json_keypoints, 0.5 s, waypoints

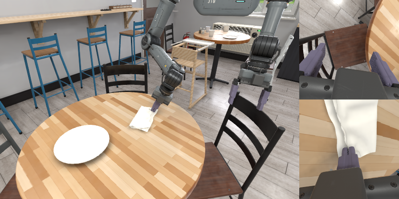R 377 -304 799, -1 -44 -90, -2 -90 44, 1. L 519 70 970, 29 -12 -95, -2 -99 11, 94. Base. Camera 1142 -162 1330, -83 -18 -52, -21 98 0
{"right": {"points": [378.2, -251.7, 906.6, 377.1, -294.9, 794.1, 376.6, -314.1, 803.5]}, "left": {"points": [484.5, 84.1, 1084.5, 517.8, 13.6, 976.9, 520.6, 126.8, 963.9]}, "base": [0.0, 0.0, 0.000]}

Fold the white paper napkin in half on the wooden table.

{"right": {"points": [388.4, -251.0, 906.2, 379.2, -293.8, 794.1, 375.6, -311.4, 802.9]}, "left": {"points": [484.4, 84.2, 1084.4, 517.7, 13.6, 976.9, 520.4, 126.8, 963.8]}, "base": [-0.1, -0.1, 0.000]}
